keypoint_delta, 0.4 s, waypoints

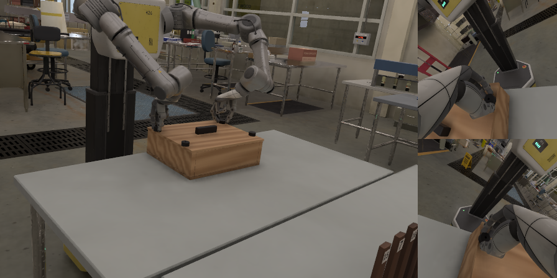R -151 405 1390, -2 100 2, -45 -3 89, 18, tips 16 34 134, 28 68 135, 6 68 135, -11 47 60. L 101 404 1595, -3 100 1, 95 3 -30, 19, tips 16 -33 134, 26 -68 135, 6 -69 135, -11 -45 61. Base. Camera 529, 3 30 95, 99 -10 0

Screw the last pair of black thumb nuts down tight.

R499500500494500511507500490t500499500i500501500m501501500r500500500 L500500500488499504512500497t500501500i500499500m500499500r500498499 B500500500
